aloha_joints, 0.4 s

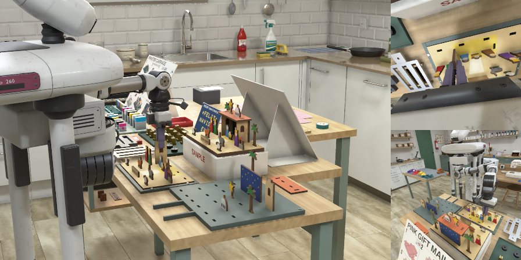R joints -81 107 93 80 73 90 15, 690 377 939, 0 0 -100, -24 -97 0, 5. Torso joints 571. Base. Camera -355 -1253 1483, 57 78 -25, 81 -59 -1
[-1.410, 1.859, 1.622, 1.398, 1.282, 1.567, 0.267, 0.05, 0.571, 0.000, 0.000, 0.000]

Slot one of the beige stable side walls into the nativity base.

[-1.401, 1.842, 1.638, 1.390, 1.291, 1.559, 0.270, 0.00, 0.571, 0.000, 0.000, 0.000]
